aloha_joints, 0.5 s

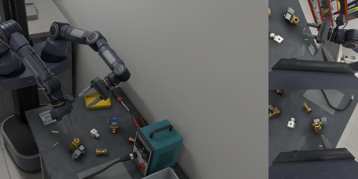R joints -19 51 -16 73 -12 29 -12, 689 -115 959, 50 8 -86, 41 -90 15, 54. L joints 2 73 32 24 6 92 -25, 651 3 1049, -19 -81 -56, -52 -40 76, 60. Torso joints 532. Camera 1552 -597 2044, -54 55 -64, 64 76 12
[0.029, 1.275, 0.561, 0.411, 0.102, 1.606, -0.444, 0.55, -0.331, 0.897, -0.285, 1.276, -0.202, 0.509, -0.210, 0.49, 0.532]

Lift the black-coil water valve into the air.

[0.086, 1.225, 0.569, 0.551, 0.166, 1.488, -0.257, 0.55, -0.471, 0.999, -0.479, 1.292, -0.336, 0.358, -0.132, 0.49, 0.532]
